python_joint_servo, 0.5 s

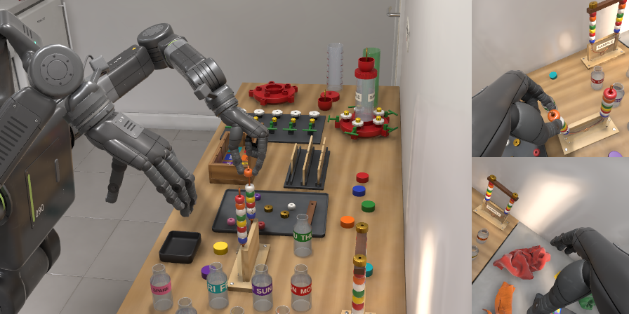R joints 133 58 -77 98 -88 103 -140, 436 -302 432, 0 0 -100, 100 0 0, 96, tips 15 -12 123, 21 106 124, 4 106 125, -13 107 122, -28 104 102. L joints 127 59 -108 118 83 -56 70, 486 170 229, -1 -34 -94, -100 1 1, 7, tips 15 -31 124, 15 -61 126, 7 -44 66, -9 -40 59, -21 -39 53. Torso joints 234. Base. Camera 745 -1081 914, -20 87 -46, 98 20 -5
right.servo_j([2.329, 1.020, -1.349, 1.717, -1.528, 1.803, -2.440])
right.gripper.move(0.096)
right.move_thumb(0.015, -0.012, 0.123)
right.move_index(0.021, 0.106, 0.124)
right.move_middle(0.004, 0.106, 0.125)
right.move_ring(-0.013, 0.107, 0.122)
right.move_little(-0.028, 0.104, 0.102)
left.servo_j([2.212, 1.028, -1.893, 2.061, 1.453, -0.984, 1.230])
left.gripper.move(0.007)
left.move_thumb(0.015, -0.031, 0.124)
left.move_index(0.015, -0.061, 0.126)
left.move_middle(0.007, -0.044, 0.066)
left.move_ring(-0.009, -0.040, 0.059)
left.move_little(-0.021, -0.039, 0.053)
torso.move(0.234)
base.move(0.000, 0.000, 0.000)

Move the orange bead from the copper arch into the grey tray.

right.servo_j([2.330, 1.018, -1.349, 1.716, -1.528, 1.804, -2.440])
left.servo_j([2.270, 1.117, -1.890, 1.994, 1.580, -1.025, 1.036])
left.gripper.move(0.000)
left.move_thumb(0.016, -0.041, 0.121)
left.move_index(0.017, -0.050, 0.122)
left.move_middle(0.007, -0.045, 0.063)
left.move_ring(-0.010, -0.041, 0.057)
left.move_little(-0.021, -0.041, 0.051)
